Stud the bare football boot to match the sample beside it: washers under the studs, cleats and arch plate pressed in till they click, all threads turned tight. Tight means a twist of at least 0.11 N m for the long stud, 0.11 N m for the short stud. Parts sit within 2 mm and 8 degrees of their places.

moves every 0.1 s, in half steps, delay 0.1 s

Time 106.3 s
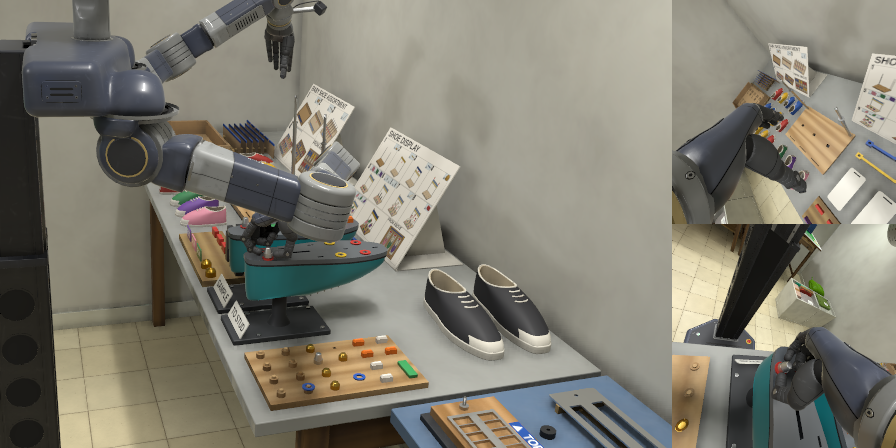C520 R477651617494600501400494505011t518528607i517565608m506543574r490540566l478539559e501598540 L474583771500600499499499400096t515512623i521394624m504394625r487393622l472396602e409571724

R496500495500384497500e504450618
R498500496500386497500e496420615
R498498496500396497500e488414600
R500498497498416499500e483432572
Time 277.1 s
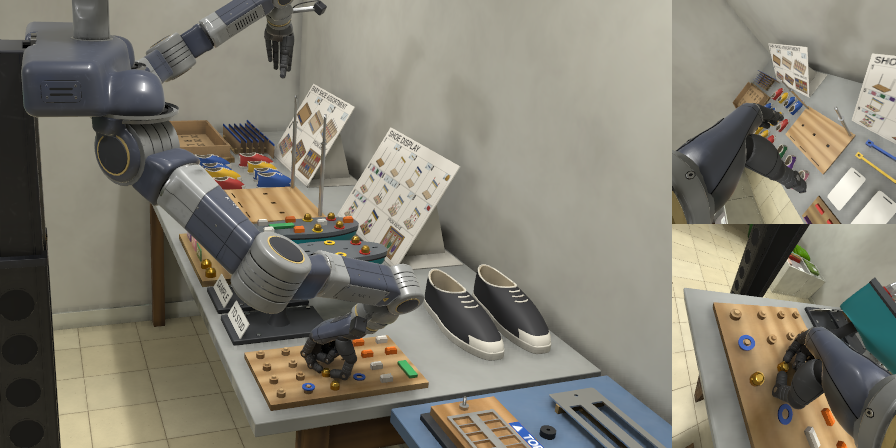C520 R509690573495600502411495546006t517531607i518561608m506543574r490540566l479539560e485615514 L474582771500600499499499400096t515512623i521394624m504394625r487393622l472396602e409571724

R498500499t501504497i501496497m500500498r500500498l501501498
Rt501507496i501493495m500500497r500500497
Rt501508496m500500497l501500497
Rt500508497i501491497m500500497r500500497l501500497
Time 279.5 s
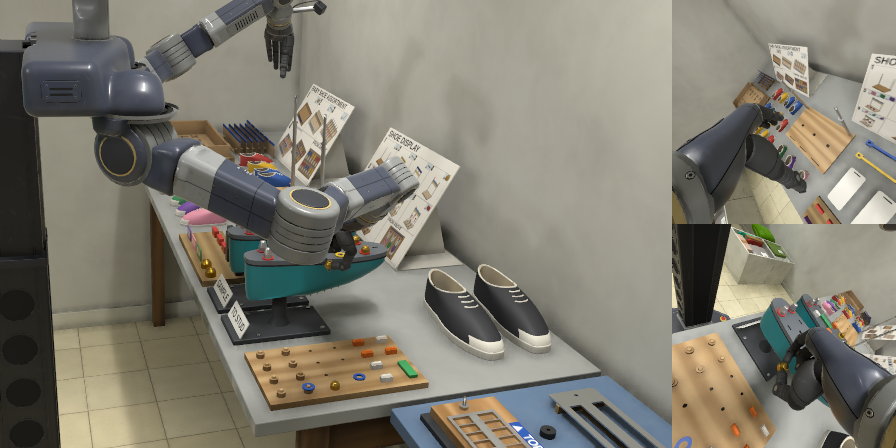C520 R508648606496600503426495567005t518532606i518560608m506545563r490543556l478542551e495599521 L474582771500600499499499400096t515512623i521394624m504394625r487393622l472396602e409571724

R496482603e529490587
R497494604e523494592
R496500598e517496596
R496502591e509496587
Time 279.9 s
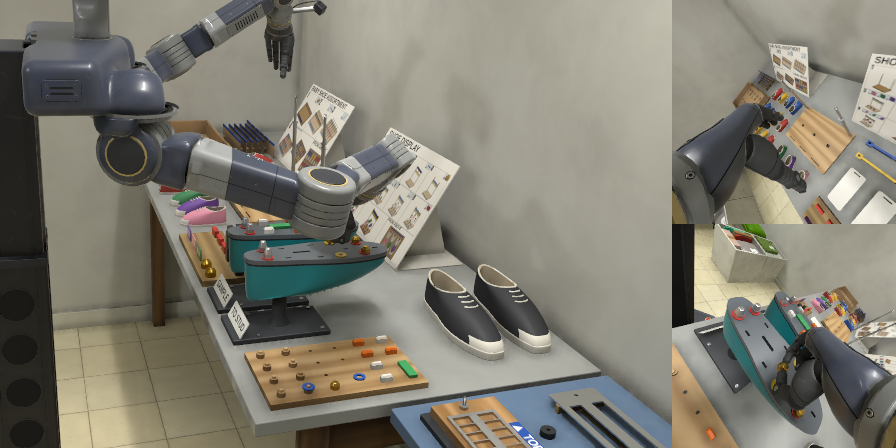C520 R508645628495600502427495568005t518532606i518560608m506545563r490543556l478542551e501596539 L474583771500600499499499400096t515512623i521394624m504394625r487393622l472396602e409571724

R497502566e502500566
R497500542e500496544
R499500519e499496522
Re499502509
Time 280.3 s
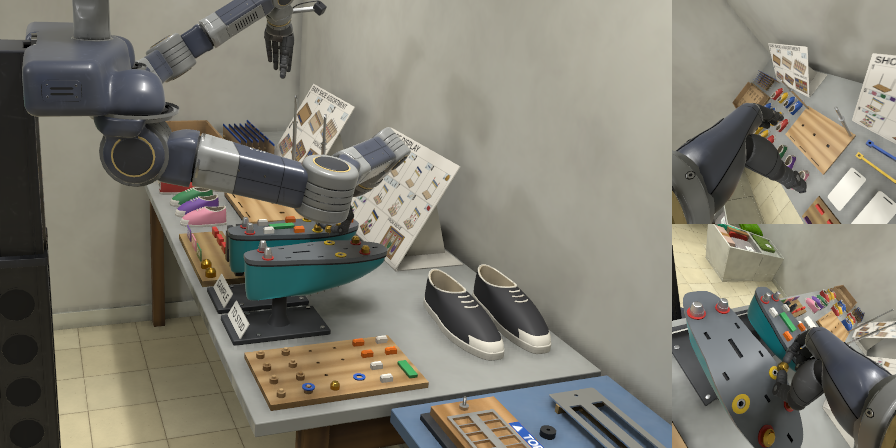C520 R507645642496600502427495568005t518532606i518560608m506545563r490543556l478542551e503595554 L474583771500600499499499400096t515512623i521394624m504394625r487393622l472396602e409571724

hold
hold
hold
hold
hold
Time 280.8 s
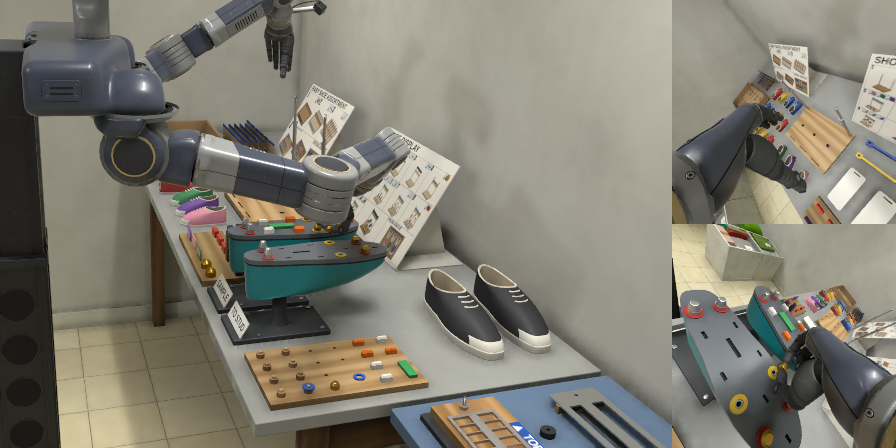C520 R508645642496600503427495569005t518532606i518560608m506545563r490543556l478542551e503595554 L474582771500600499499499400096t515512623i521394624m504394625r487393622l472396602e409571724

hold
hold
R500512497501500498500
R501526496500500497500
R501522496500496497500
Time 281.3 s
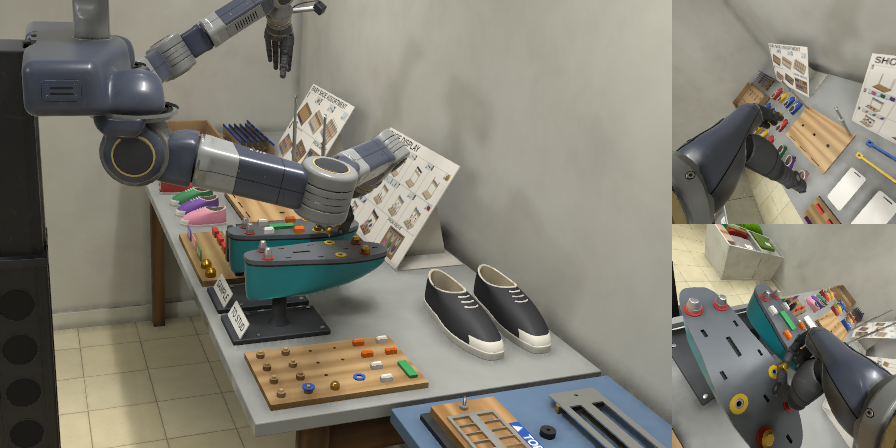C520 R508647642497600503427496568005t518532606i518560608m506545563r490543556l478542551e503596554 L474583771500600499499499400096t515512623i521394624m504394625r487393622l472396602e409571724

R498510496500490500500
R497504498500480500500
R497502498500472500500
R498500499500468500500
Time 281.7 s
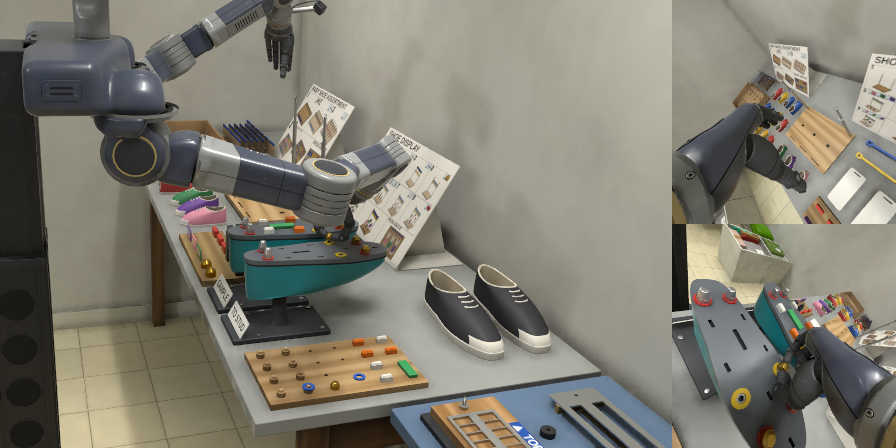C520 R508650642497600502420496560005t518532606i518560608m506545563r490543556l478542551e502597557 L474582771500600499499499400096t515512623i521394624m504394625r487393622l472396602e409571724

R498500499500464500500e496484551
R497500498500462500500
R497500498501464498500
R497500498500470497500
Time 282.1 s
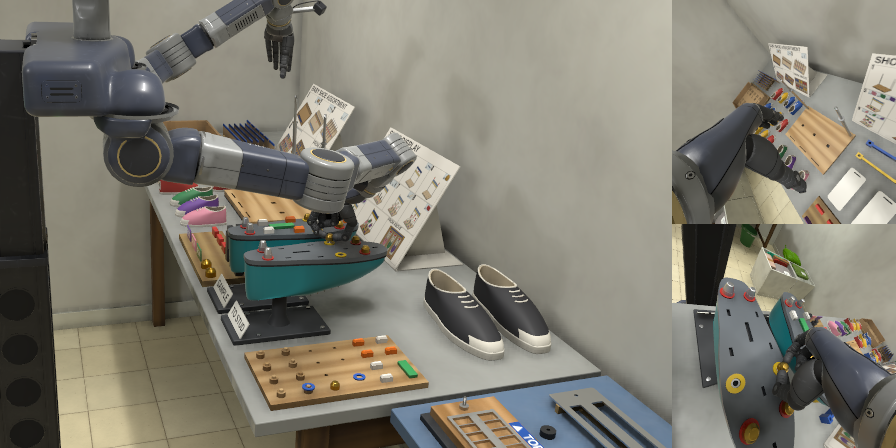C520 R508650642496600501407496537005t518532606i518560608m506545563r490543556l478542551e501595567 L474583771500600499499499400096t515512623i521394624m504394625r487393622l472396602e409571724

R498500496498476499500
R498502496
R498504496500496500500
R498502496
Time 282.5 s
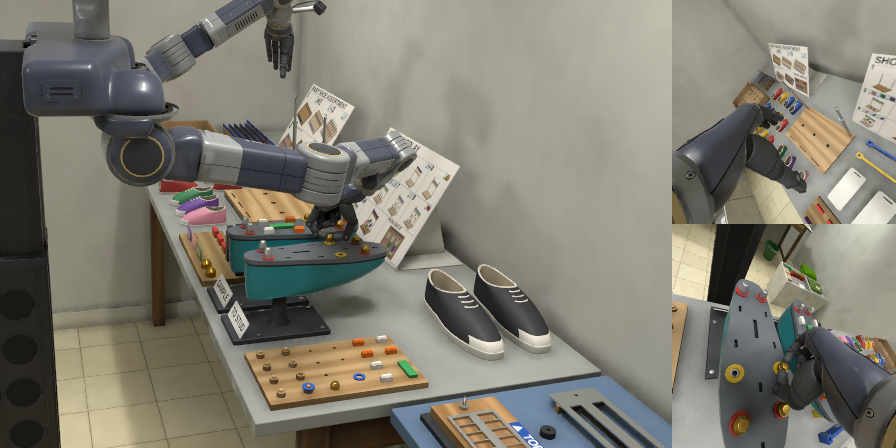C520 R507651642497600501403497523005t518532606i518560608m506545563r490543556l478542551e500594573 L474583771500600499499499400096t515512623i521394624m504394625r487393622l472396602e409571724

hold
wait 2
R500498497502530501500
R501498496503562502500t499508497i502490495e517516424
R502498494502588501500
